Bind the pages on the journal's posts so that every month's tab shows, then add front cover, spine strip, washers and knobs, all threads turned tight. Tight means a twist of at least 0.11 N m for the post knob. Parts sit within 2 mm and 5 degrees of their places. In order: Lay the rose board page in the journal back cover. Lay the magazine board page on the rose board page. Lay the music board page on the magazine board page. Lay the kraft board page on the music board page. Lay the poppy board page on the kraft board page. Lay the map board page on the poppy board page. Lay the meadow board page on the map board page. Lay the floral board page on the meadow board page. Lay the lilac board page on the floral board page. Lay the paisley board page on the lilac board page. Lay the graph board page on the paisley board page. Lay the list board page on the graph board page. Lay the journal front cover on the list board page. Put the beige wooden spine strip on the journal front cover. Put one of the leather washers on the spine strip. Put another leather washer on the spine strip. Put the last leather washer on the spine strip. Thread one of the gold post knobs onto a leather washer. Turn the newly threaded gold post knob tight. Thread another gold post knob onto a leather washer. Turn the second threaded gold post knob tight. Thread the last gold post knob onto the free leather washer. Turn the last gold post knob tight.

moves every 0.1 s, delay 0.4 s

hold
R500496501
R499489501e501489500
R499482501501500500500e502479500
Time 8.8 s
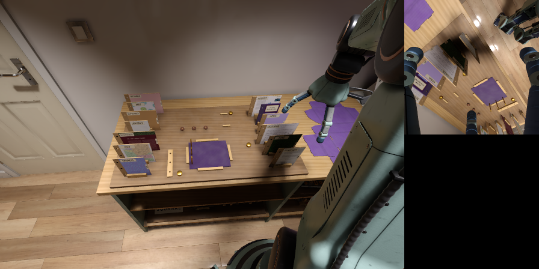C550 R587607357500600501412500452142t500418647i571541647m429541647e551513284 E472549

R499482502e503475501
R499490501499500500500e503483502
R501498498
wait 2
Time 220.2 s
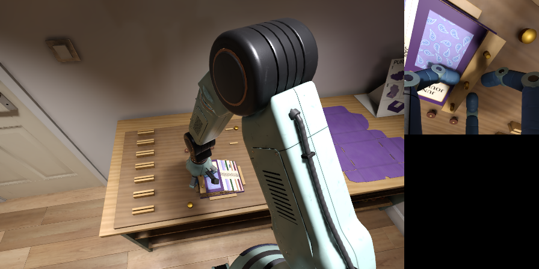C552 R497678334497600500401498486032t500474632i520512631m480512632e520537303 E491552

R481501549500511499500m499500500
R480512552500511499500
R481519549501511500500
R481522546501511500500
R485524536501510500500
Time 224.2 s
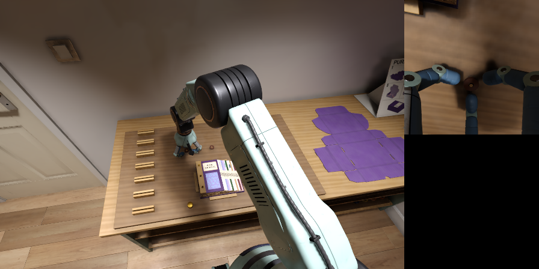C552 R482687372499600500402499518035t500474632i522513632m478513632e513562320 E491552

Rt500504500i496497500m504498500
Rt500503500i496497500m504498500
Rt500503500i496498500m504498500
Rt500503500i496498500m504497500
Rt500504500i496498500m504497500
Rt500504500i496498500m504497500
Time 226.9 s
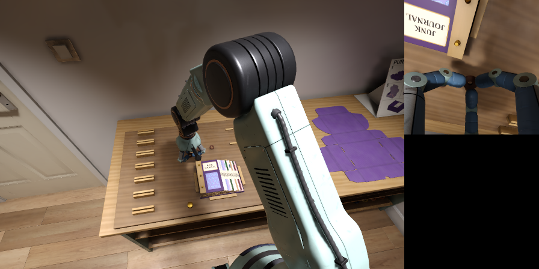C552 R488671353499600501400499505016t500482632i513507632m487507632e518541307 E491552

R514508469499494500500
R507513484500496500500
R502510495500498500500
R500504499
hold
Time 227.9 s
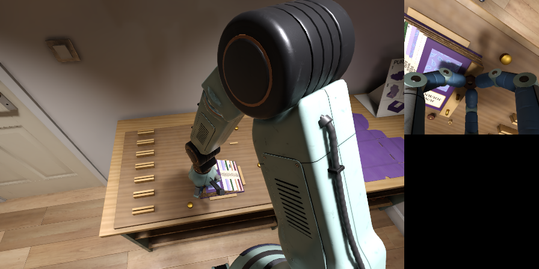C552 R501672322500600500401500484015t500482632i513507632m487507632e522529296 E491552

R499504500
R500504501m503496497
R501504500
hold
R500501501
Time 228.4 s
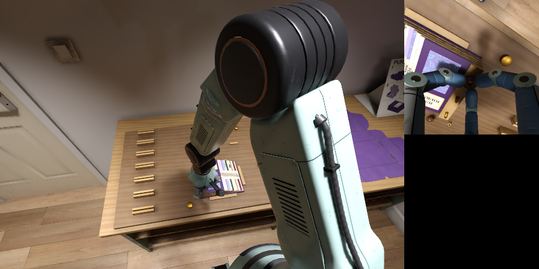C552 R501673322500600500401500485015t500482632i513507632m487507632e521530296 E491552

R499501500
hold
R500500499
R501500499
hold
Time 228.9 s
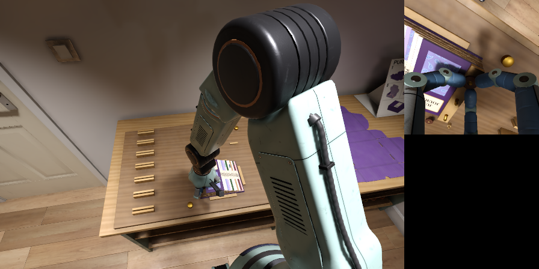C552 R501675322500600500401500484016t500482632i513507632m486506632e521531297 E491552

R501501501
R500502501i497498498m505498497
R500503500
R500504500
R500504500
hold
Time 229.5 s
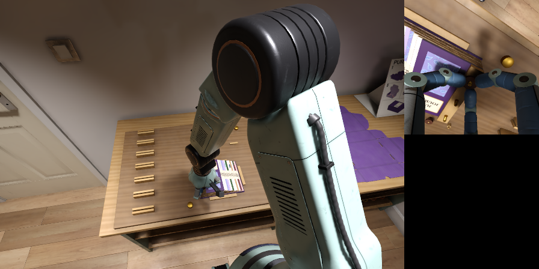C552 R501675322500600500401500484016t500482632i513507632m486506632e521531298 E491552

R500500500
hold
hold
hold
hold
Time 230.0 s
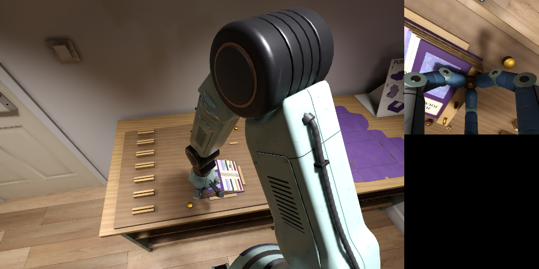C552 R501676322500600500401500484016t500482632i513507632m487507632e520532298 E491552

hold
Ri497498498m503498498
Rt500501500i499499499m501499499
Rt500499500i501501500m499500500
Rt500497500i503502500m497502500
Rt500494500i505503500m495503500
Rt500493500i508505500m493505500
hold
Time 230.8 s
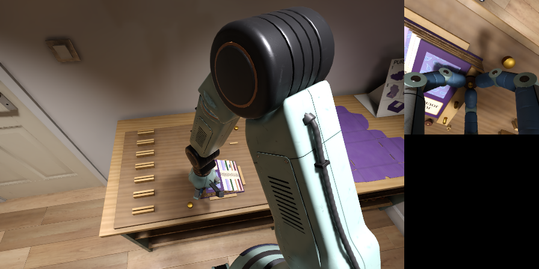C552 R501676322500600500401500484016t500482632i513507632m486507632e520532298 E491552

Rm496503501
Rt500499501
Rt500500501
R500498500
R498488507500502500500
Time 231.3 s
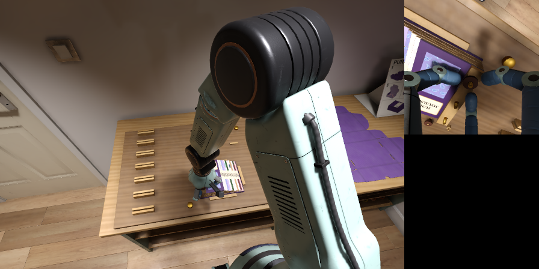C552 R501676322500600500401500484032t500475632i521512632m479511632e520532298 E491552

R497478516499504499500
R495482532499507499500
R492493546500509499500
R491501553500509500500
R492503554500509500500
R495507554501509500500
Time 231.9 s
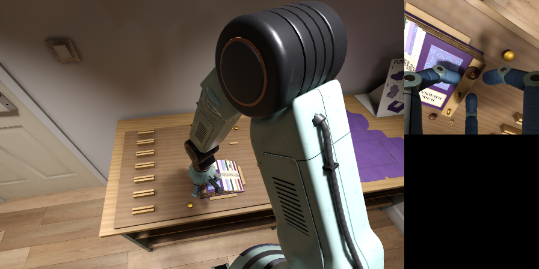C552 R500671325500600500401500487034t500475633i522513632m478512633e522530297 E491552

R498511553501509500500
R502516552501509500500
R504520547502509500500
R504523534502507501500
R502523519501505501500
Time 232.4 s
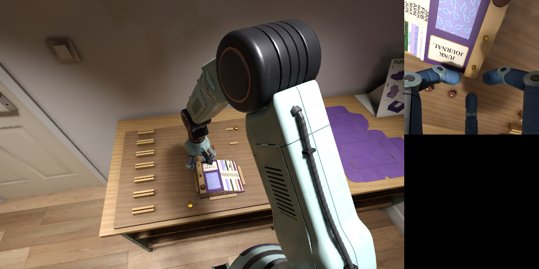C552 R496671352501600499400501504034t500475633i522513632m478512633e522539307 E491552

R500516508
hold
hold
hold
R500504500
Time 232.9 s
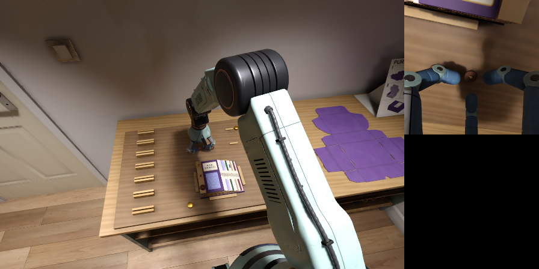C552 R498681373500600499402500518034t500475633i522513632m478512633e522555320 E491552

R500508500
R500510500
R500509500
R500506500
hold
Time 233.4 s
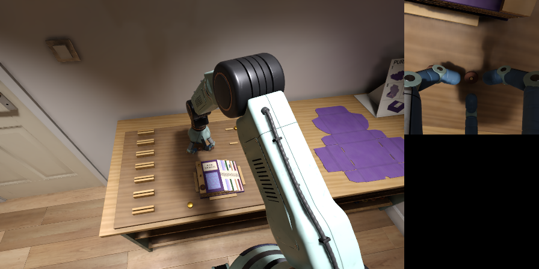C552 R497683374500600500402500519034t500475633i522513632m478512633e522557321 E491552

hold
hold
Rt500506500i496498500m505498500
hold
Rm505498500
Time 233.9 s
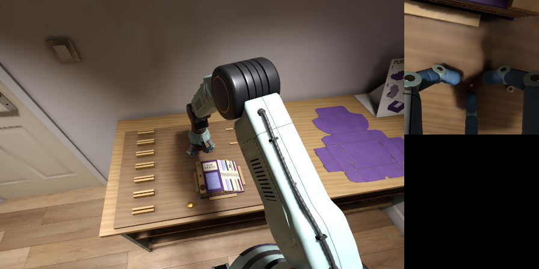C552 R497687374500600500402500519034t500475633i522513632m478512633e521559322 E491552

Rt500503500i496498501m505497500
Rt500503500i496498501m504497500
Rt500503500i496497500m504497500
Rt500504500i495497500m505497500
Rt500504500i495497500m500500499
Rt500500499i498499499m502499499
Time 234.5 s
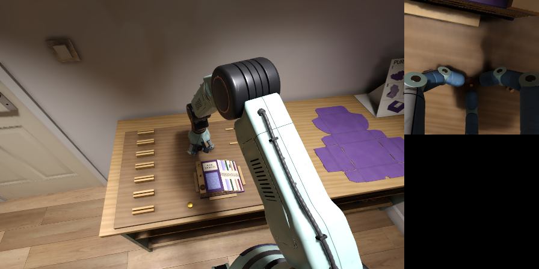C552 R497687374500600500402500519022t500481633i517510633m485509633e521559322 E491552

Rt500502497i496498496m505497496
Ri496497495m506496496
Rt500503498i497498497
Ri497498498
hold
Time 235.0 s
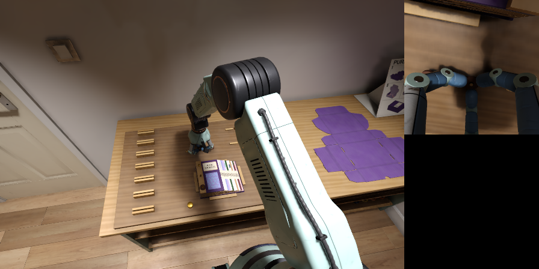C552 R497687374500600500402500519016t500484633i513508633m486508633e521559322 E491552

hold
hold
R500496499
R500491499
R500482496501498500500
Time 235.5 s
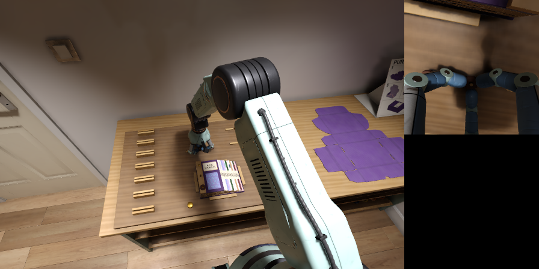C552 R497687374500600500402500519016t500484632i513508632m486508633e521559322 E491552

R500475491501496500500
R500472478500493500500
R500475465499491500500
R500478459499491500500
R501481456499491500500
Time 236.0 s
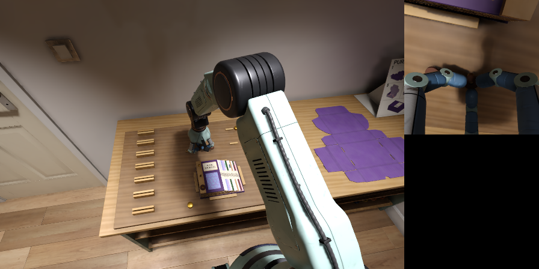C552 R497681373500600501401500517015t500484632i514507632m486508633e522556320 E491552

R502486454499490500500
R504491454499490500500
R504497457499490499500
R504502462499491499500
R502508475499493500500
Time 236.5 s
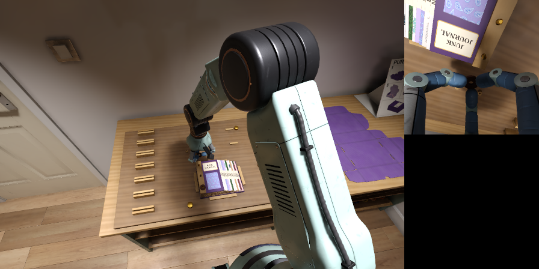C552 R498669353499600501400499501015t500484632i514507632m486508633e523539308 E491552

R501513489
R501510497500499500500
hold
R500500500
hold
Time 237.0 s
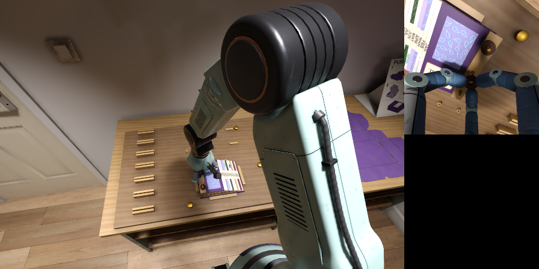C552 R499670334500600500401500485015t500484632i514507632m487508633e523531299 E491552

Ri496499499m506495496
R499501501
R498502501
R498504500
R500505500t500502499i496498497m504497497
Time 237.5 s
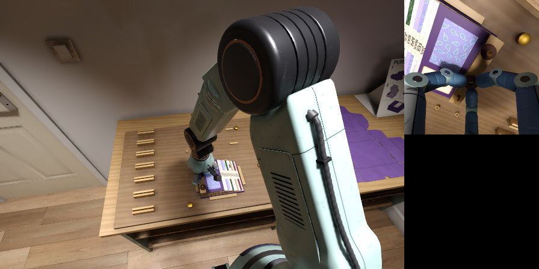C552 R500672334500600500401500485015t500484632i514507632m487508633e522532300 E491552

R501504500
R501504500
hold
R499501501t500503498
R499501500i496497496
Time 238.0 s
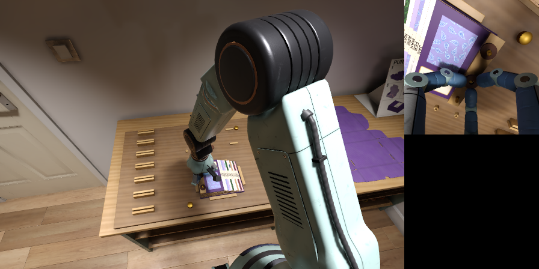C552 R499674334500600500401500485015t500483632i514508633m487506632e522534301 E491552

Rt500502499i496498497m504498498
R500500499i497498498m503499498
R501500499
hold
R501501500
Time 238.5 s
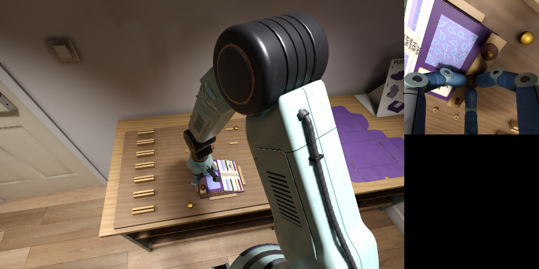C552 R499675334500600500401500485015t500483633i514508633m487506632e521534302 E491552

R500502500
R500503500
R500504500
R500504500i497497498m504498498
R500502500
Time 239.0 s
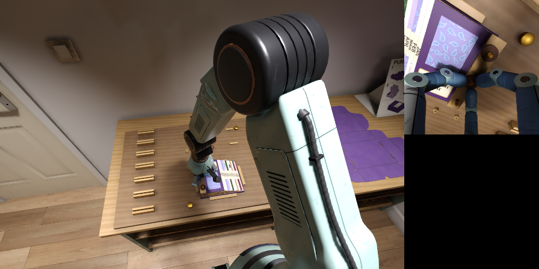C552 R499675334500600500401500485015t500483633i514508633m487507632e521534302 E491552

R500500500i497498498
hold
hold
hold
hold
hold
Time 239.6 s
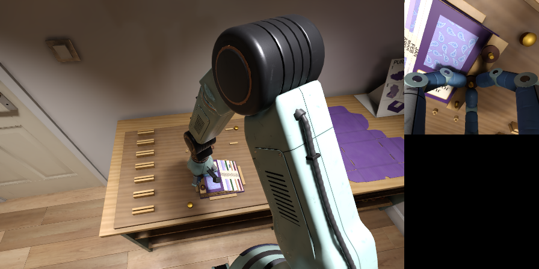C552 R499676334500600500401500485015t500483632i514508633m487507632e521535302 E491552

Ri498498498m502498498
Rt500501500i499499500m501499500
Rt500499500i501501500m499501500
Rt500496500i503502500m497502500
Rt500494500i505503500m495503500
Rt500492500i507504500m492505500
Rt500495500
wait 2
Ri501501500
R500498501
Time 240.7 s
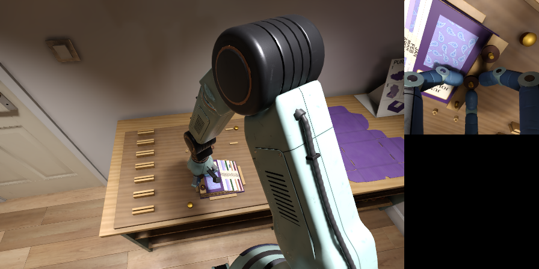C552 R499676334500600500401500485027t500477633i519510633m482510632e521535302 E491552

R501487505499502500500
R503477512499504500500
R508482526500506500500
R512493539500509500500
R514501545500510499500
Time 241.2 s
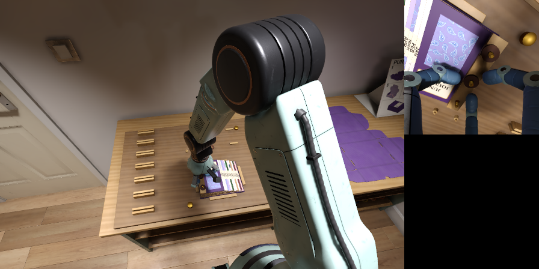C552 R499675334500600500401500485035t500475633i522513633m478513633e521535302 E491552

R515505546500509499500
R515511545501509500500
R514515543501509500500
R513518542501509500500
R511520539501509500500
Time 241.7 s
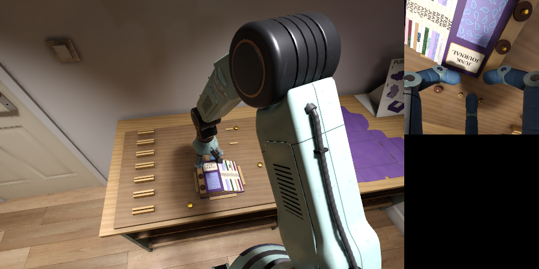C552 R505669352500600499400500499035t500475633i522513633m478513633e526535305 E491552

R507521526501508500500
R504520513501505500500
R501512504
R500504500
hold
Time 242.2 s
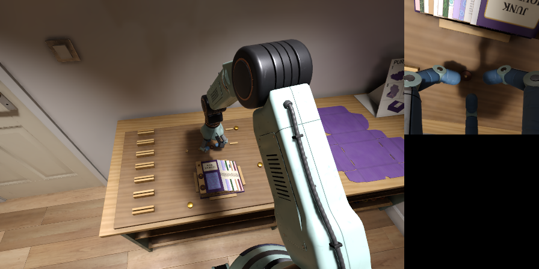C552 R511678374500600499401500516035t500475633i522513633m478513633e530549319 E491552

R500500500
R500501500
R500504500
R501508500
R501510501
R501509501500499501500
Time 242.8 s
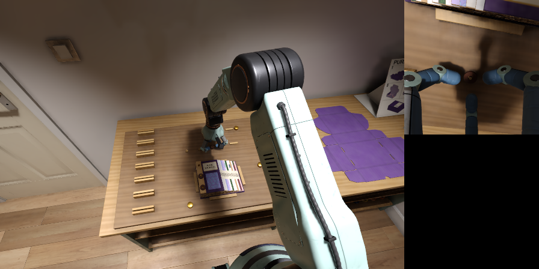C552 R512683376500600500402500519035t500475633i522513633m478513633e530554322 E491552

R500506500
R500502500
hold
hold
Rt500505500i495498500m504498500
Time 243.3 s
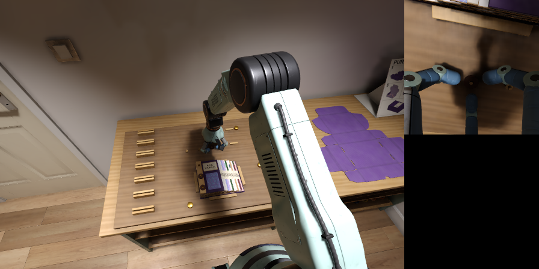C552 R512686377499600500402499518035t500475633i522513633m478513633e530557324 E491552

hold
Rt500505500i496497500m504498500
Rt500503500i496497500m504497500
Rt500503500i496497500m504497500
Rt500503500i495497500m504497500
Rt500504500i495497500m504498500
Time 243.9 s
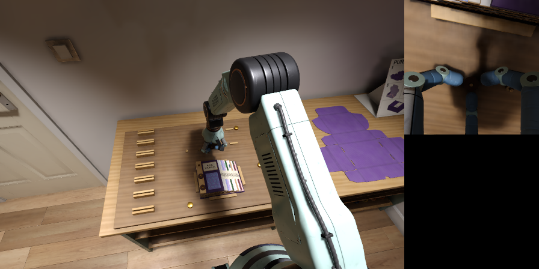C552 R512687377499600500402499518027t500479633i519511633m481511633e530557324 E491552

Rt500504500i495497500m505498500
Rt500500499i498499499m502499499
Rt500502497i496498496m504497496
Ri496497496m504497496
hold
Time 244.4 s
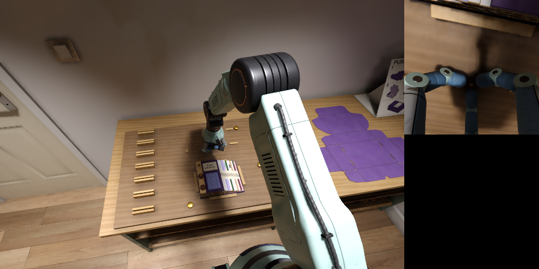C552 R512687377499600500402499518016t500483633i513507633m486508633e530557324 E491552

Rt500502499
Ri496498497
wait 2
R500495500
R500489499
R498481495500498500500
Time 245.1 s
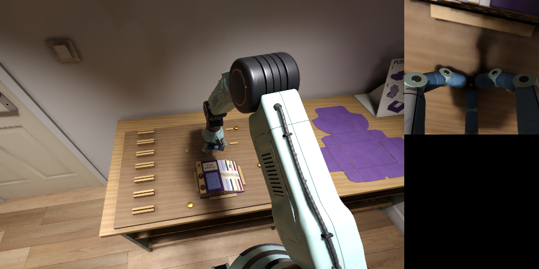C552 R512687377499600500402499518015t500483632i513507632m486508633e530557324 E491552

R494475488500495500500
R487474476500491499500
R482477464500489499500
R479479458499488500500
R479481458499488500500
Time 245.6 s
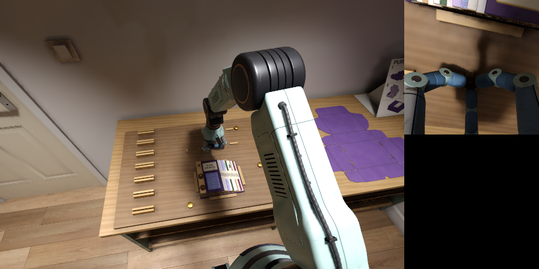C552 R511681375499600500401499516015t500483632i513507632m486508632e530554322 E491552

R481487459499488500500
R483493462499489500500
R489504474499492500500
R495511488500495500500
R499510496
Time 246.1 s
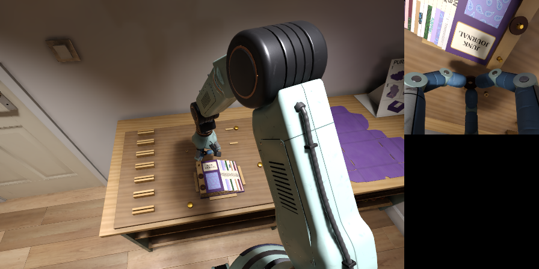C552 R502669355500600501400500495015t500483632i513507632m486508632e526539309 E491552

hold
Ri497497498m504496497
hold
hold
R499502501
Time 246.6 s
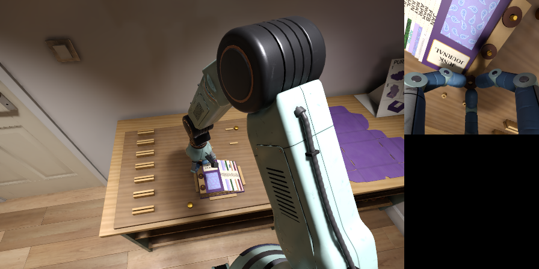C552 R498672346500600500401500484015t500483632i513507632m486508632e522536304 E491552

R497503501
R498504500
R499505500
R501505500
R501503500
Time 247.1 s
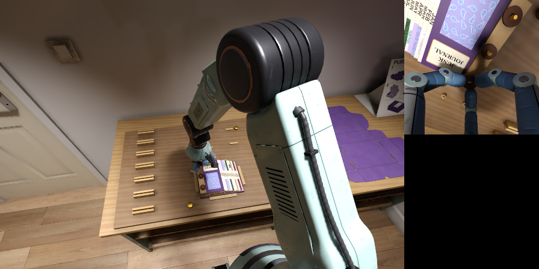C552 R497672346500600500401500485015t500482633i513506632m486507632e522537305 E491552

R500502500
hold
hold
R499500500
hold
